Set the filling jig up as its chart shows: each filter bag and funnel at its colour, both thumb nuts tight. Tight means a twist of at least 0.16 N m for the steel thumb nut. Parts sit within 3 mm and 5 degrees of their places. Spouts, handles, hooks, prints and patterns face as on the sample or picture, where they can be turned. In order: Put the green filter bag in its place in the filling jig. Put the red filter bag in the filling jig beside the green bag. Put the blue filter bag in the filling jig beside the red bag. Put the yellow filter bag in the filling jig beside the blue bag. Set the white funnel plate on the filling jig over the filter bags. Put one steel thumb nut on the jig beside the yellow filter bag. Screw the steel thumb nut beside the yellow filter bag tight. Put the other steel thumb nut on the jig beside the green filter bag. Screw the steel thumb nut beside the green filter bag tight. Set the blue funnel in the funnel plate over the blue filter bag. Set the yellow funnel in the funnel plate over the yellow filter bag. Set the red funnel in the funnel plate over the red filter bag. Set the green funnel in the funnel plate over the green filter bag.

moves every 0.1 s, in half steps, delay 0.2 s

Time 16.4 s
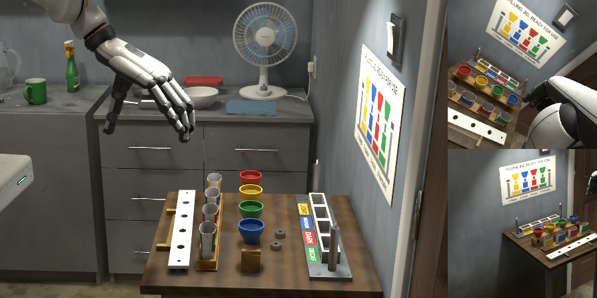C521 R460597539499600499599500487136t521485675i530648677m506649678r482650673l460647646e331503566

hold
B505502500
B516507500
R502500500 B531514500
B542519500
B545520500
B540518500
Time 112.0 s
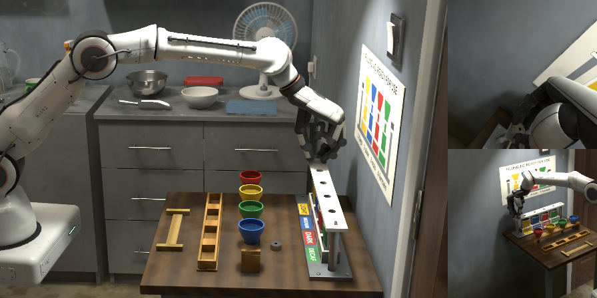C521 R561637606499600500600501501012t517547675i535578677m507582678r486560580l469560572e426566583

R498496496500532500500t514536485i494482492m500477488
R498496496500530500500
R498498496498524500500
R498498496498516500500t517536485
hold
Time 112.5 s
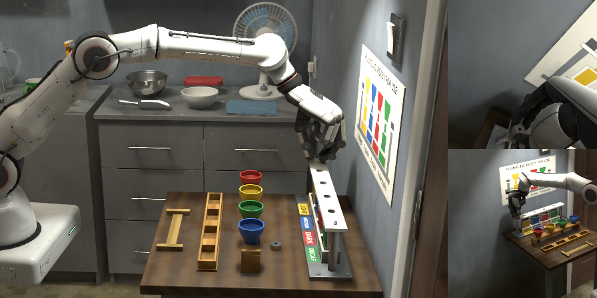C521 R561636607499600500597501477012t515547675i535578677m510583679r486560580l469560572e427567586

Rt519537485m497475487
hold
hold
Rt511521493i497490496m503487493
Rt501502500i500498500m504502501
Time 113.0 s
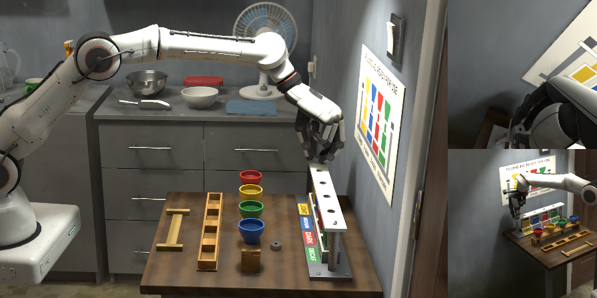C521 R561637607499600500596501473010t516548675i534579677m503579677r486560580l469560572e427568586

Rt500499500i500500499m503505502
Rt499498500i499501499m502504501
Rt500498499i499501499m501504500
Rt500498500i499501500m500503500
Rt502493500i500510500m500509500r500498503l500499502
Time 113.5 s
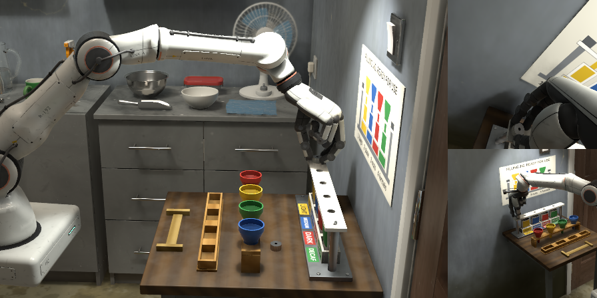C521 R561636606499600500596501472018t516544675i535582677m507585678r486560580l469560572e427568586

Rt504492501i500514500m501509500r500497509l501497508
Rt504496501i499512500m502506499r500499507l501498505
Rt503500501i499504501r500499504l502497505
R498492500r500500503l501498504
R498478500t501501500i500498500l501498504
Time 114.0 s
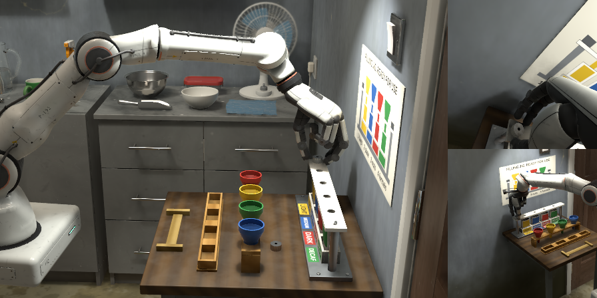C521 R561636606499600500596501472036t520537676i534596678m508594678r486558587l470557578e427568586

R492468488500492500500t501501500r500500503
R479472465502472500500r500500503l500500502
R470482443502458500500r500500503
R468490437504452500500r500500503l500501502
R468494439504450500500
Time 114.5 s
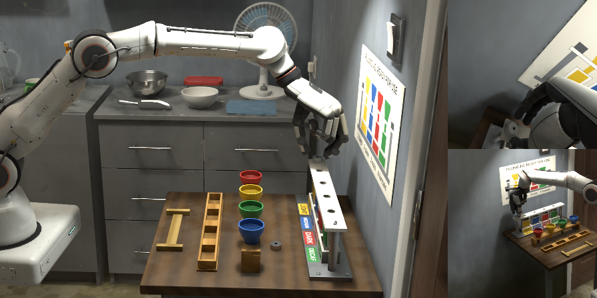C521 R557631600499600499599501490034t521539676i534594678m508594678r486558592l470555583e422563581

R468496435504450500500
R466498437504452500500
R466498437504452500500
R468498437504450500500
R466498433504446502500
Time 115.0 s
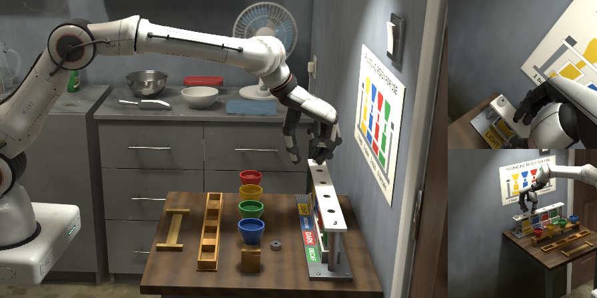C521 R550631586498600500595501531034t521539676i534594678m508594678r486558594l470555585e417558570

R464498429504444502500
R462498429504442502500
R460498425502440502500
R462500427502442502500
R462500427504442504500
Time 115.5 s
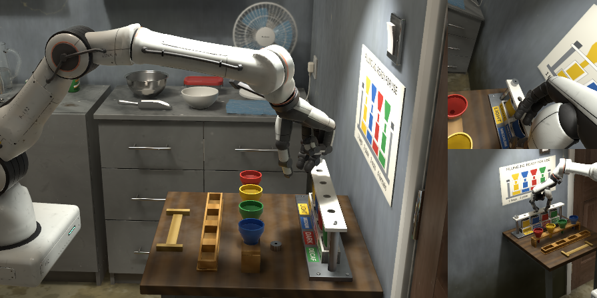C521 R541631567498600501567500575034t521539676i534594678m508594678r486558594l470555585e423564559

R462504429502442504500
R466512435502442504500
R471526451502450506500
R481564471500464506500
R490592486500476506500
